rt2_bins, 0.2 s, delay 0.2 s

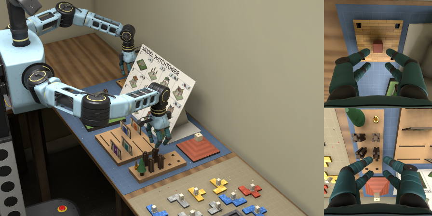R 465 -367 111, 0 0 -100, -12 99 0, 22, tips 19 -19 131, 19 19 131, -19 19 131, -19 -19 131. L 578 249 73, 0 0 -100, 13 -99 0, 34, tips 19 25 131, 19 -25 131, -19 -25 131, -19 25 131. Base. Camera -178 -1845 1305, 34 77 -54, 91 -41 0

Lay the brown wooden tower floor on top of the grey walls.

0 128 128 128 128 128 128 205 128 128 128 128 128 128 128 128 128 128 128 128 128 128 128 128 128 128 177 128 128 128 128 128 128 128 128 128 128 128 128 128 128 128
